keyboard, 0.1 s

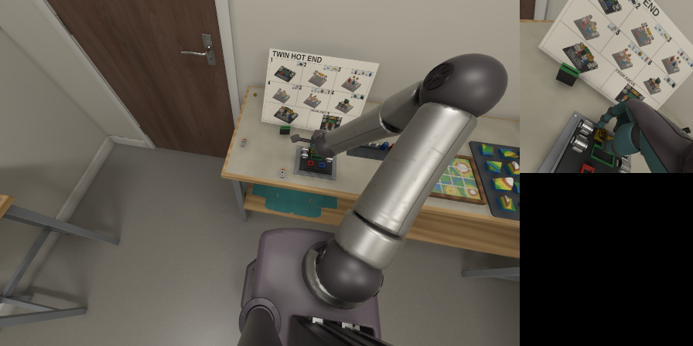R 226 751 511, 2 100 5, 25 -5 97, 6, tips 3 31 125, 27 60 127, 7 44 74, -9 41 66, -21 40 60. Base. Camera 791, 0 88 47, 100 0 0

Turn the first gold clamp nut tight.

> x6 thumb 3 3 -1 index -2 -2 -1
